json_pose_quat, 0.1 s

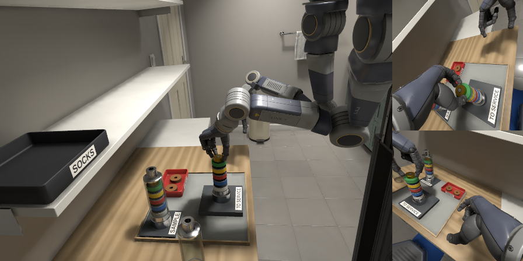R 378 -266 179, -8 42 -91, 98 20 0, 45, tips 15 6 125, 15 87 125, 6 44 74, -10 40 66, -21 39 59. L 429 -24 204, 0 0 -100, -72 69 0, 31, tips 19 -24 124, 24 -70 125, 5 -69 125, -10 -43 56, -22 -42 51. Base. Camera 346 735 632, 18 -90 -40, -98 -15 -10
{"right": {"position": [0.378, -0.266, 0.179], "rotation": [0.167, -0.617, -0.756, -0.139], "gripper": 0.045, "thumb": [0.015, 0.006, 0.125], "index": [0.015, 0.087, 0.125], "middle": [0.006, 0.044, 0.074], "ring": [-0.010, 0.040, 0.066], "little": [-0.021, 0.039, 0.059]}, "left": {"position": [0.429, -0.024, 0.204], "rotation": [0.000, -0.392, 0.920, -0.003], "gripper": 0.031, "thumb": [0.019, -0.024, 0.124], "index": [0.024, -0.070, 0.125], "middle": [0.005, -0.069, 0.125], "ring": [-0.010, -0.043, 0.056], "little": [-0.022, -0.042, 0.051]}, "base": [0.000, 0.000, 0.000]}

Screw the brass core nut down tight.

{"right": {"gripper": 0.044, "thumb": [0.016, 0.005, 0.124]}, "left": {"position": [0.429, -0.023, 0.219], "rotation": [-0.001, -0.391, 0.920, -0.004], "gripper": 0.046, "thumb": [0.016, -0.016, 0.124], "index": [0.024, -0.078, 0.125], "middle": [0.006, -0.077, 0.125], "ring": [-0.010, -0.041, 0.060], "little": [-0.021, -0.039, 0.055]}}
